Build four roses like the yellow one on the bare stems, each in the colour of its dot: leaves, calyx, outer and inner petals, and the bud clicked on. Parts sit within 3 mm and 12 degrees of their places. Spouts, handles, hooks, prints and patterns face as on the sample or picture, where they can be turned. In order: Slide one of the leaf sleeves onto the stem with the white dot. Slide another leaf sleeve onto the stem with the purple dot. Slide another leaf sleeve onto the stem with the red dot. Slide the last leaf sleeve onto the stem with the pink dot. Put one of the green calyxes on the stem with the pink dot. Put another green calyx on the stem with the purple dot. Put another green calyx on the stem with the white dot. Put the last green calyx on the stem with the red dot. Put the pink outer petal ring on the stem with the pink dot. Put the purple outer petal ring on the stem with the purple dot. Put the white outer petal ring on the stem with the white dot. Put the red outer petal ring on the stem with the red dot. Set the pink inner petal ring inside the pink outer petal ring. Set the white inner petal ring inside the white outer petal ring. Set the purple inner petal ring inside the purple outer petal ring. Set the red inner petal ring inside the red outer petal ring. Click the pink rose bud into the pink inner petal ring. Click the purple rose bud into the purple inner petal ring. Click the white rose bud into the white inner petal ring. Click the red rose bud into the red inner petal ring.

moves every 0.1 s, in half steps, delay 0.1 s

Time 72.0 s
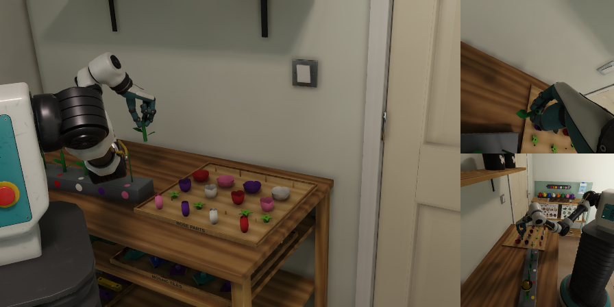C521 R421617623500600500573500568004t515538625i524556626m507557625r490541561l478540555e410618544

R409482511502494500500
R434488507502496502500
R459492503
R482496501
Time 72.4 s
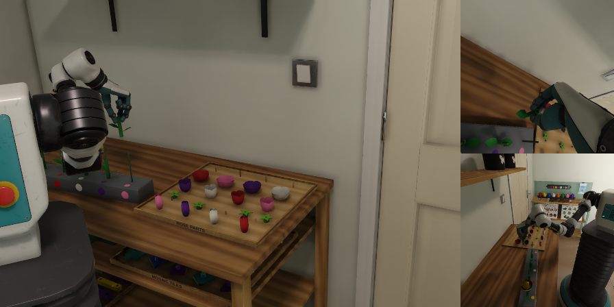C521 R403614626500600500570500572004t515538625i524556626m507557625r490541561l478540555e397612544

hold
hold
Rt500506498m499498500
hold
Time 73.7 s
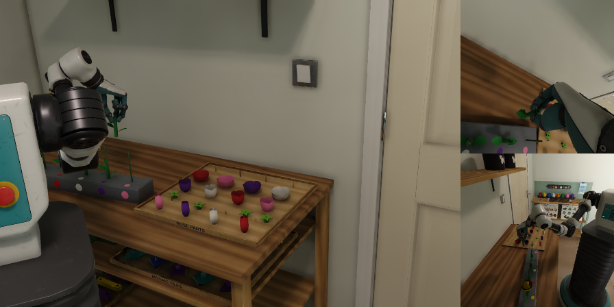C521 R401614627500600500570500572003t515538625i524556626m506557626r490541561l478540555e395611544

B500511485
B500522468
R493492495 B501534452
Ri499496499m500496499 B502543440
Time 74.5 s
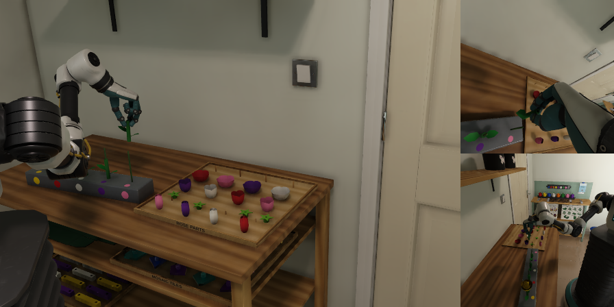C521 R416613611501600500584500554003t515538625i524555626m506557626r490541561l478540555e391611532

B502535450
B501525464
B500513480
hold
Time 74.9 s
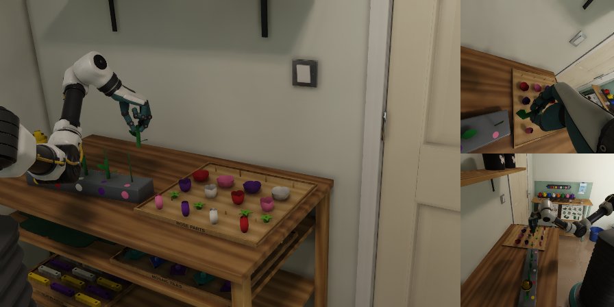C521 R424614600500600500592500540003t515538625i523555626m506556626r490541561l478540555e389611525

hold
hold
hold
hold
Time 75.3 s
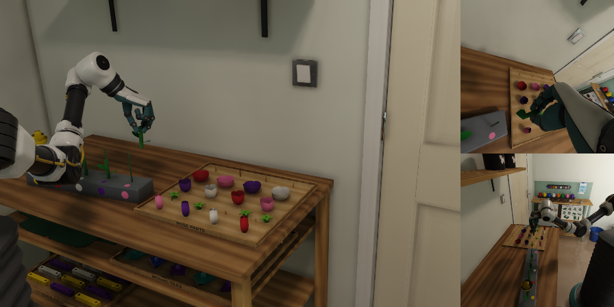C521 R426614599500600500592500539003t515538625i523555626m506556626r490541561l478540555e389611525

hold
R496496497
hold
hold
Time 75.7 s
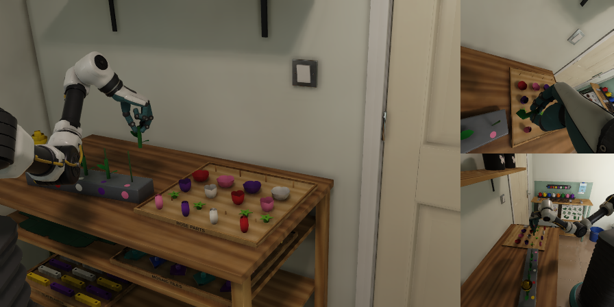C521 R425614599500600500592500539003t515538625i523555626m506556626r490541561l478540555e388611525

hold
R496496499
R485492506
R473490514500498500500
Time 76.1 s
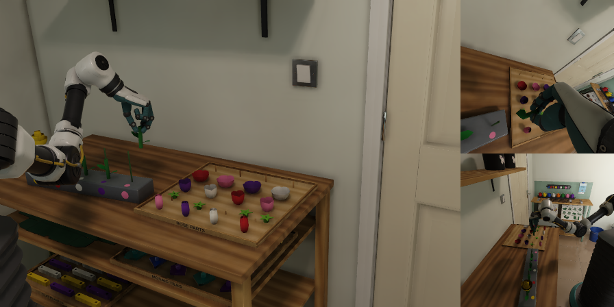C521 R425614599500600500592500539003t515538625i523555626m506556626r490541561l478540555e388611525

R458488523500494500500
R446490530500492500500
R449498528
R462512522500496500500
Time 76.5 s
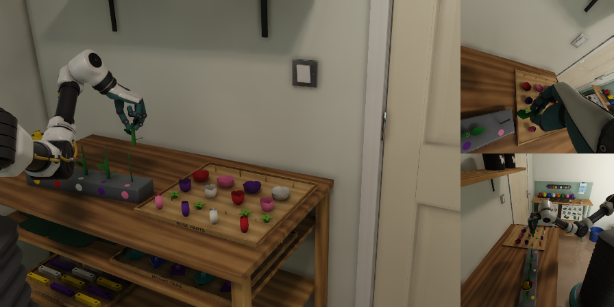C521 R418612603500600500591500542003t515538625i523555626m506556626r490541561l478540555e383607527

R478518511
R489516504
R496508499502500500500
hold
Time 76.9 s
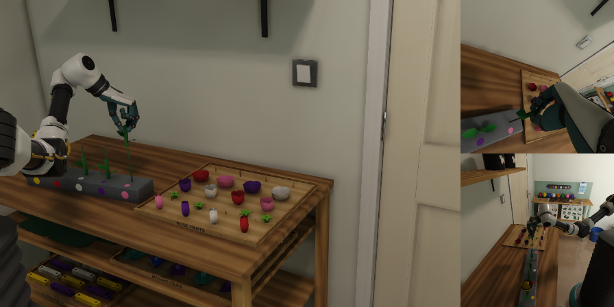C521 R413616607500600499590500544003t515538625i523555626m506556626r490541561l478540555e380607527

hold
hold
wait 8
R498498498
R501502496
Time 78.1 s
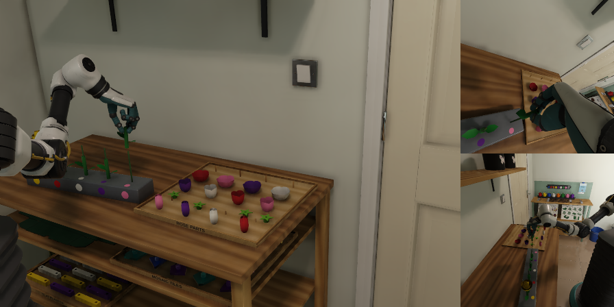C521 R413616607500600500590500544003t515538625i523555626m506556626r490541561l478540555e380607527

R503504496
R501506496
R498506498
R496506497
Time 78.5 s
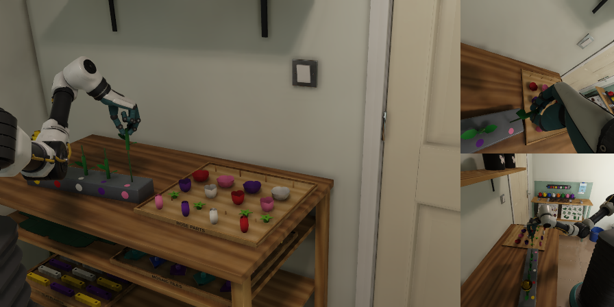C521 R414618607500600500590500544003t515538625i523555626m506556626r490541561l478540555e381608526

R498506498
R498506498
R498506498t500505499m500496498
R496506497
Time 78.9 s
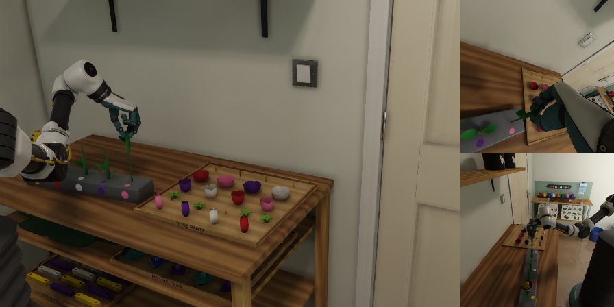C521 R414620607500600500590500544003t515538625i523555626m506556626r490541561l478540555e381609526

R496506497
hold
hold
hold
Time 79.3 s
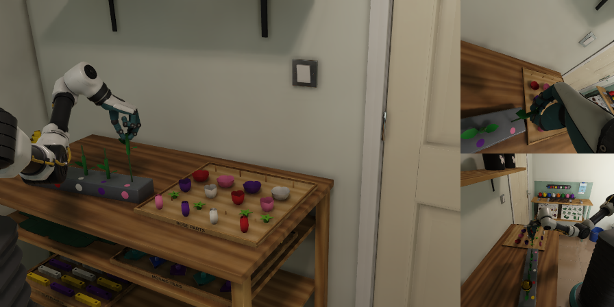C521 R414621607500600500590500544003t515537625i523555626m506556626r490541561l478540555e381610525

R498508498
R496520499
R494538499500494498500
R492546499500488498500
R494554497500482500500
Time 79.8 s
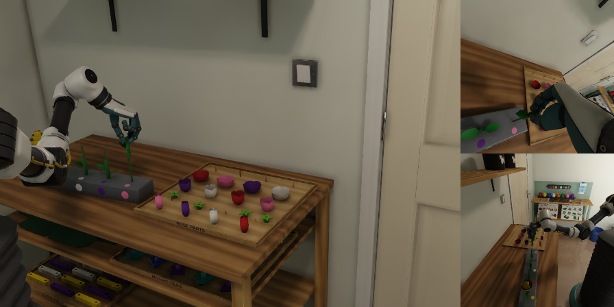C521 R413626607500600500589500545003t515537625i523555626m506556626r490541561l478540555e380612524

R496552497500478500500
R500550498500476500500
R498548498500478500500
R498542498500486500500
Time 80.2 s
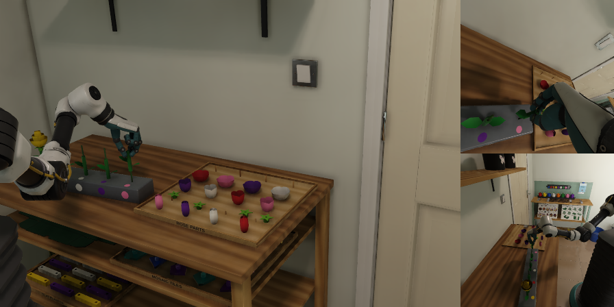C521 R413638607500600500581500559003t515537625i523555626m506556626r490541561l478540555e382620518

R496534497500492500500
R498520498
R498512498
R498504498502500500500
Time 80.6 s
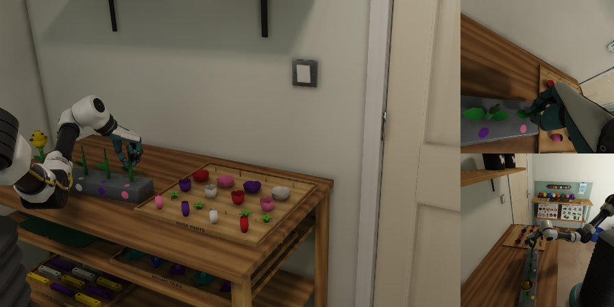C521 R413645607500600499578500563003t515537625i523555626m506556626r490541561l478540555e382623516

hold
hold
hold
R498502498t500503499i500499499m500499499
R498504498t500499500i500500501m500500501
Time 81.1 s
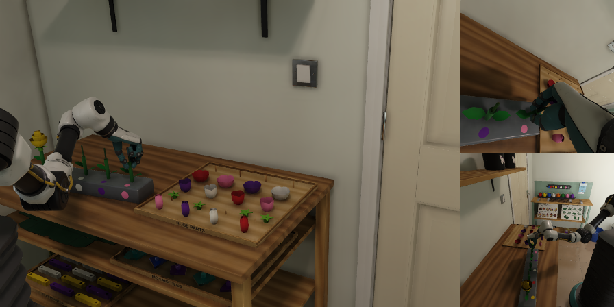C521 R413645607500600500578500563003t515537625i523555626m506556626r490541561l478540555e382623516

R498506498t500498500i500502500m500502500
R498506498t500496500i500504500m500504500
Rt500490499i500511499m500511499r500500501l500500501
R498494498t500488499i500515499m500514499r500500502l500499502
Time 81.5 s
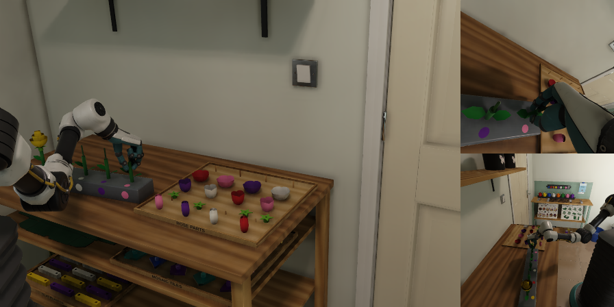C521 R413647607500600500578500563009t515534625i523558626m506559626r490541561l478540555e382624515

R498478498t500491500i500510500m500509500l501499503
R498458498t500496500r500500502l501499503
R496434499r500500502
R498418500r500500502l500500502
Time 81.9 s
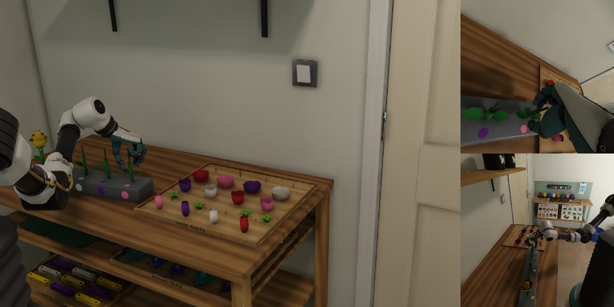C521 R413644607500600500578500563031t514524625i524570626m506570625r490541563l479539558e382623516

R503418496r500500502
R510432491
R525458482500498500500r500499501
R545484473500496500500
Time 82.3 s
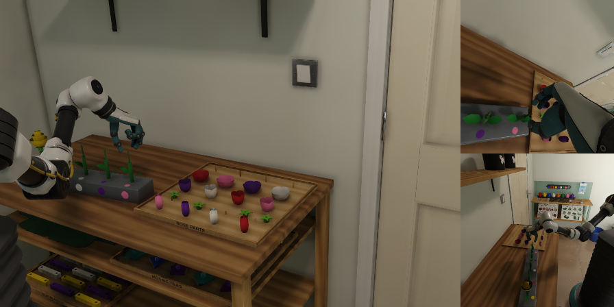C521 R414629606500600500578500563031t514524625i524570626m506569625r490541565l479539560e383618520

R567506462498494500500
R584518455500492500500
R594524449500490500500
R596526447500488498500
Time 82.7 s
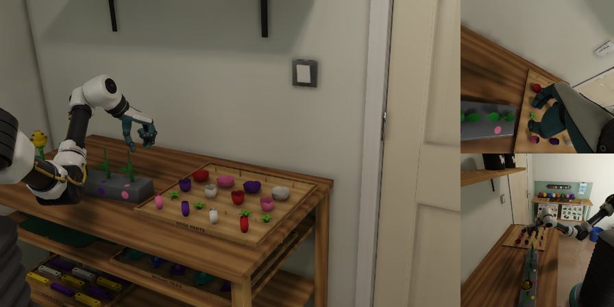C521 R429630599500600500575500567031t514524625i524570626m506569625r490540566l479539560e397624514

R596524447500488498500
R596524449500486500500
R596524449500486500500
R598526447500486500500
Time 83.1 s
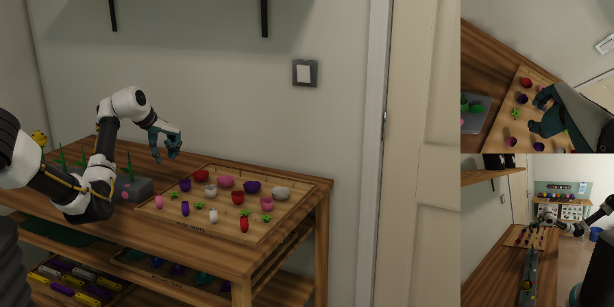C521 R446635590500600500569500572031t514524625i524570626m506569625r490540566l479539560e412628506

R596524447500486500500
R596524447500486500500
R596524447500488500500
R596524447502488500500
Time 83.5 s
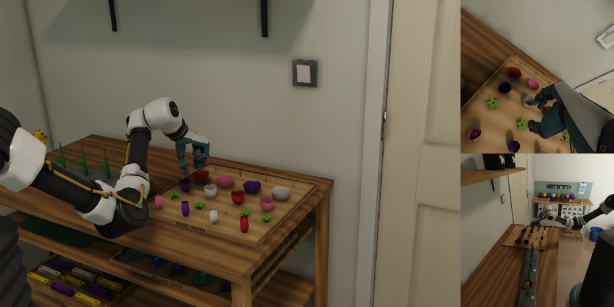C521 R467641580500600500561500579031t514524625i524570626m506569625r490540566l479539560e434627490

R596524447502488500500
R596524449500488500500
R591524452500490500500
R582524455500492500500
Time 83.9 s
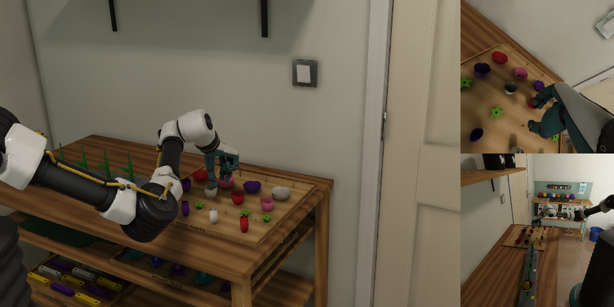C521 R487647569500600500554500584031t515524625i524570626m506569625r490540566l479539560e452617473

R563530464
R540534476500498498500
R520530487500498498500
R507522495
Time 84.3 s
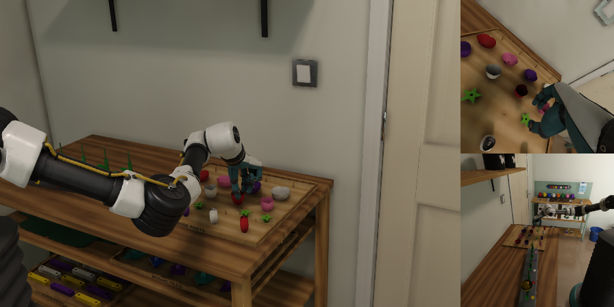C521 R501654562500600500551500586031t514524625i524570626m506569625r490540566l479539560e458611466

hold
hold
hold
R498496498
hold
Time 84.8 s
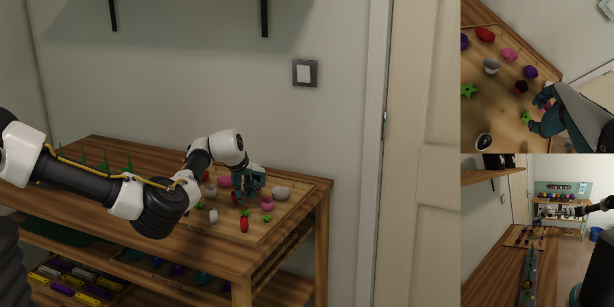C521 R502657562500600500551500586031t515524625i524570626m506569625r490540566l479539560e457612466

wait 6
R496496499
hold
hold
R498496500
hold
hold
R496508497
R494520497
R494534497
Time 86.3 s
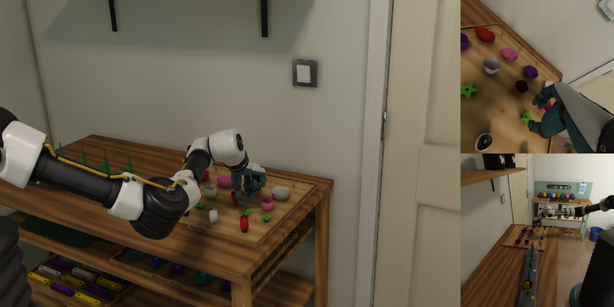C521 R502658562500600500551500586031t514524625i524570626m506569625r490540566l479539560e456613466

R494536497
R496534499
R498528498
R498518500
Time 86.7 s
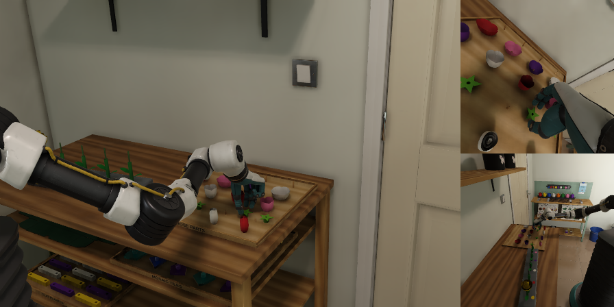C521 R501665562500600500551500586031t514524625i524570626m506569625r490540566l479539560e454616467

R496508497
R496502499
R498498498
hold
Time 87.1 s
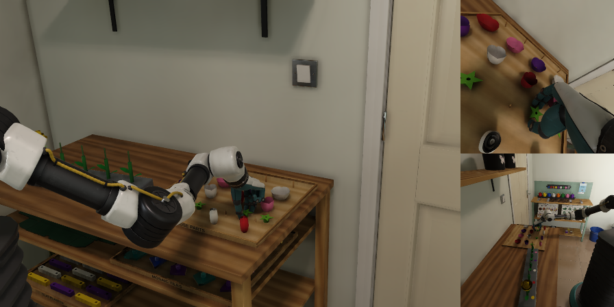C521 R501668562500600500551500586031t515524625i524570626m506569625r490540566l479539560e453618468

Rt501501500
hold
Rt500506500i500494500m500495500
hold
Rt500506500i500493500m500495500
Rt500505500i500493500m500494500
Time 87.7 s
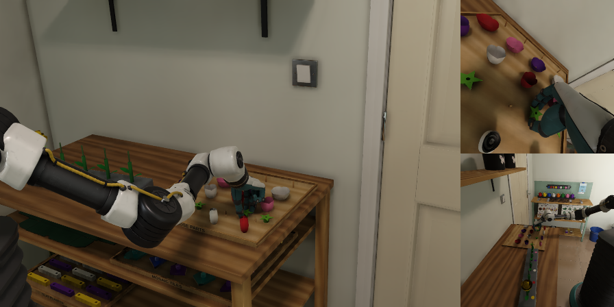C521 R501668562500600500551500586022t515528625i524565626m506565626r490540566l479539560e453618468

Rt500505500i500493500m500495500
Rt500506500i500493500m500494500
Rt500506499i500492499m500494499
Rt500501499i500498499m500494499
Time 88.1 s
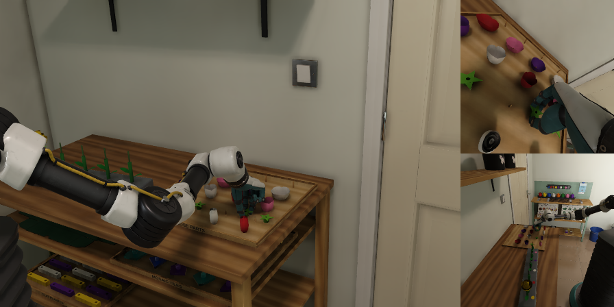C521 R501668562500600500551500586013t515532625i524559626m506560626r490540566l479539560e453618468

Rt500505498i499496498m500498499
Rt501509498i499495498r500500498l500500498
R498490500t501509498r500500497
R498476500i499496499m500498499l501500497
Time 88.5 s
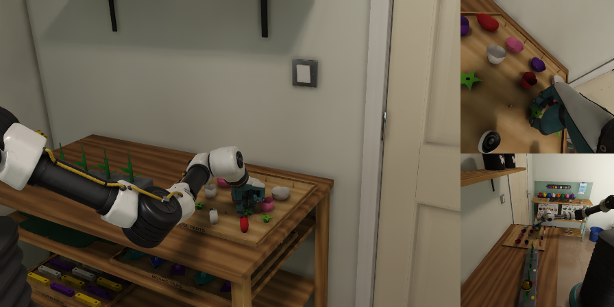C521 R501668562500600500551500586011t515532625i524557626m506558626r490540566l478539559e453618468

R496454501i499495499r500500497
R492432501l501501498
R481426507500498500500
R463434518500494500500r500501498l500501498
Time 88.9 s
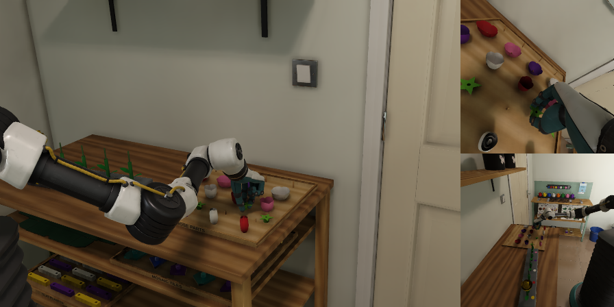C521 R501659562501600500551500586010t514533624i525557626m506558626r490540562l479540556e457612466

R438450530500492500500
R416458543500490500500
R403462549500488500500
R398462552500486500500
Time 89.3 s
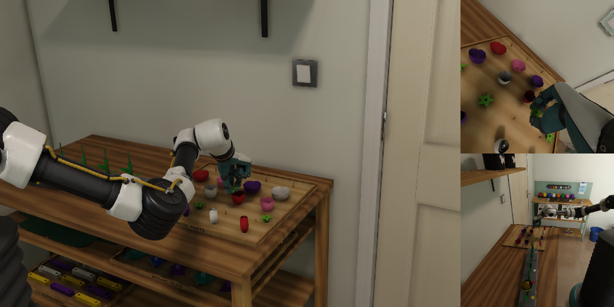C521 R490650567501600500546500589010t514533624i525557626m506558626r490541560l479541554e455614469

R400462552500486500500
R400464550500484502500
R398462550500484500500t502507498
R398462550500484500500
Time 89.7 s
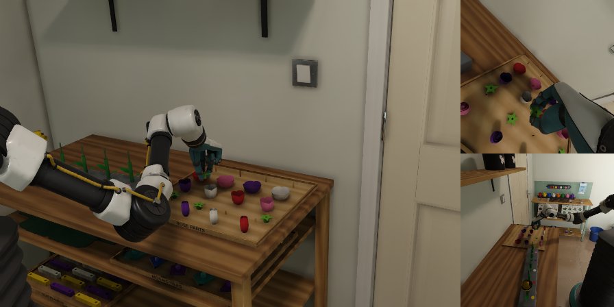C521 R468642579500600500536500593010t514533624i525557626m506558626r490541560l479541554e440624485

R398462552500484500500
R398464550500484500500
R398464550500484500500
R401462549500484500500
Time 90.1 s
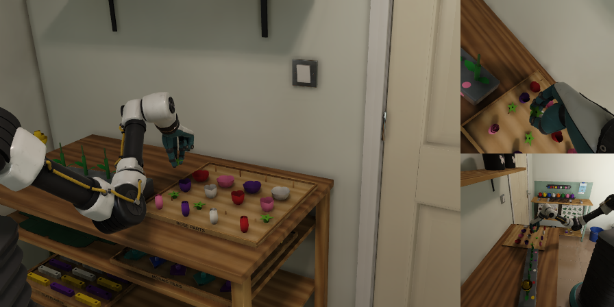C521 R447635590501600500525500597010t515533624i525557626m506558626r490541560l479541554e423627501

R401462549500484500500
R401462549500486500500
R405466547500488500500
R414468543502492500500
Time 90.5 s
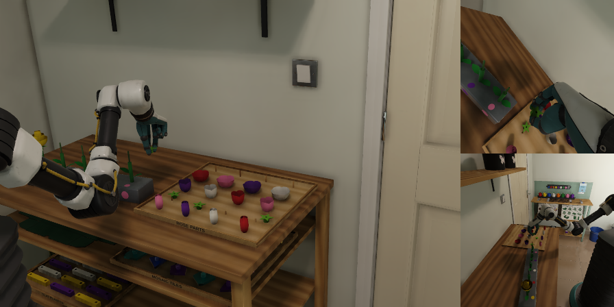C521 R430629599500600500516500599010t515533624i525557626m506558626r490541560l479541554e410625511

R432482533502494500500t503506499i498494498
R447498524
R465512513500498500500
R483516505
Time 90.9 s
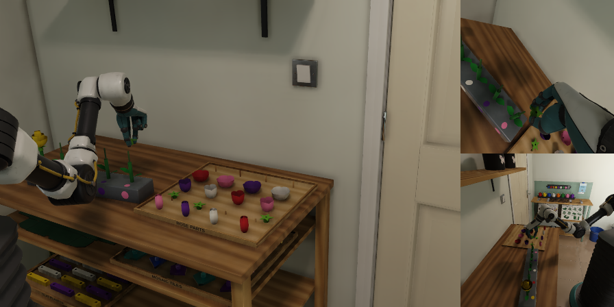C521 R415627607500600500511500599010t516533625i524557626m506558625r490541560l479541554e396621517

R492512501
hold
R498498498
Rt500507498
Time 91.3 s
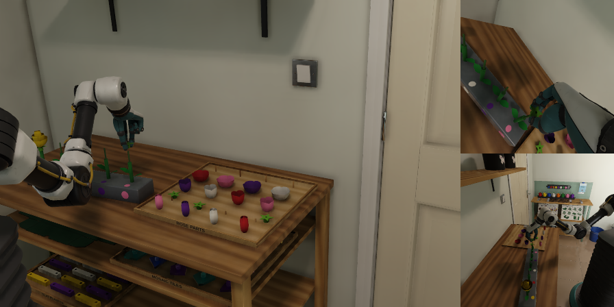C521 R413629607500600500511500599010t516533625i524557626m506558625r490541560l479541554e395621517

hold
hold
hold
hold
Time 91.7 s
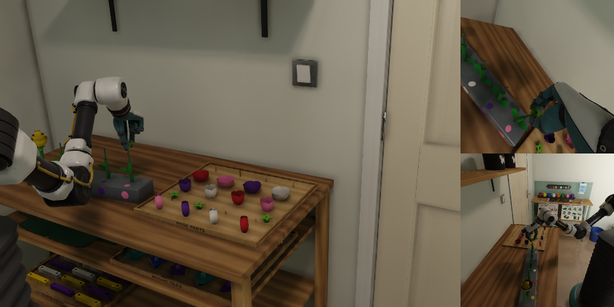C521 R413629607500600500511500599010t515533625i524557626m506558625r490541560l479541554e395622517

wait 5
R496498497
R496500497
R495504495
R497506495
R496508497
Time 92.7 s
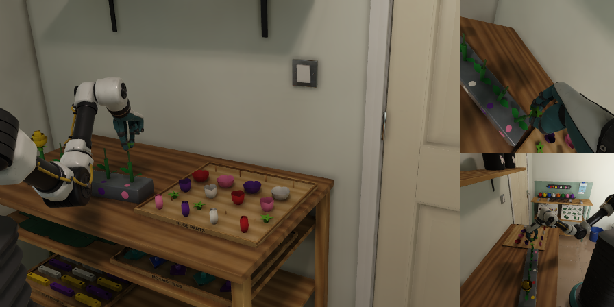C521 R413630607500600500511500599010t515533625i524557626m506558625r490541560l479541554e395622517

R498508498
R498510498
R498508498
R498508498
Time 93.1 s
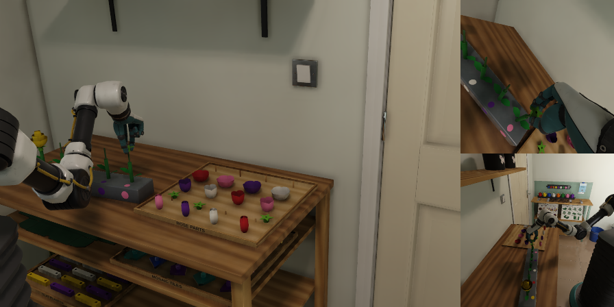C521 R413632607500600500511500599010t515533625i524557626m506558625r490541560l479541554e395623516

R498508498
R498508498
R496508497
R496508497
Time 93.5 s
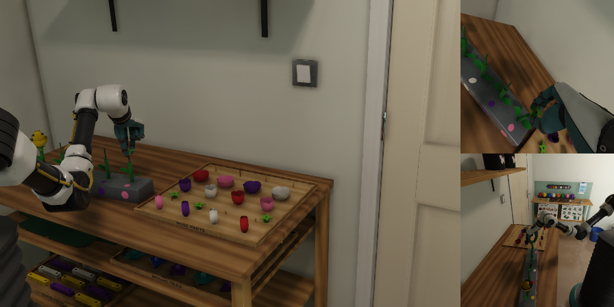C521 R413635607500600500511500599010t515533625i524557626m506558625r490541560l479541554e395624515

R496510497
R498510500
R498508500
R498508498
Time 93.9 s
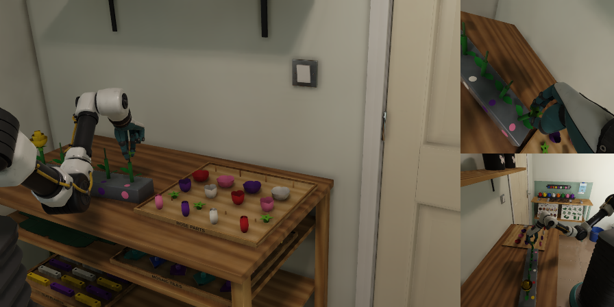C521 R413637607500600500511500599010t515533625i524557626m506558625r490541560l479541554e395625514

R496508497
R496508497
R498508498
R498506498
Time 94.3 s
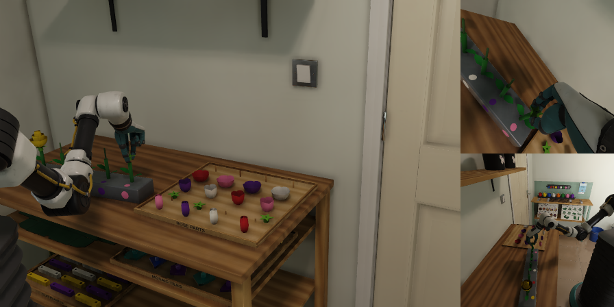C521 R413639607500600500511500599010t515533625i524557626m506558625r490541560l479541554e395626513

hold
hold
hold
Rt501503499i499497499m500499499
R496498497t500499500i500499500m500499500
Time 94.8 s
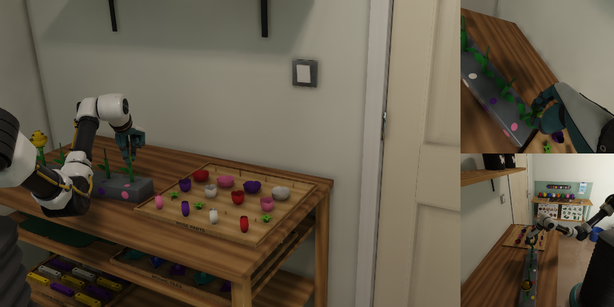C521 R413641607500600500511500599010t515533625i524557626m506558625r490541560l479541554e395626513

Rt500498500i500502500m500502500
Rt500496500i500504500m500505500
Rt500490500i500514500m500511500r500500502l500500501
Rt501492500i500513499m500511500l500500502
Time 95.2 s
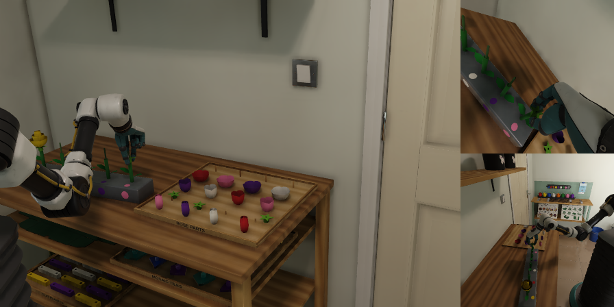C521 R413641607500600500511500599016t514529625i524560626m506561625r490541560l479541554e395626513

Rt501496500i500508499m500507500r500501503
Rm500502500r499500503l500500502
Rt500501500
Rr500500502l500500502
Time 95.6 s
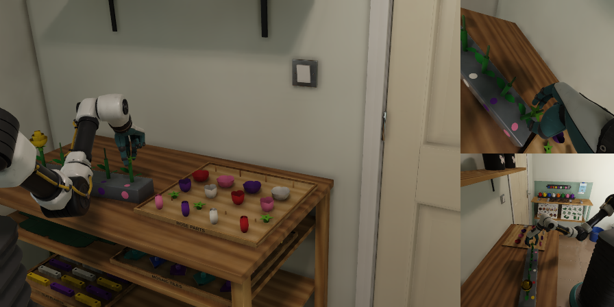C521 R413641607500600500511500599032t515523625i524570625m506570625r490541563l478540556e395626513

R498488500i500499500r500500502
R498472500
R500452498r500499501l500499501
R501432496
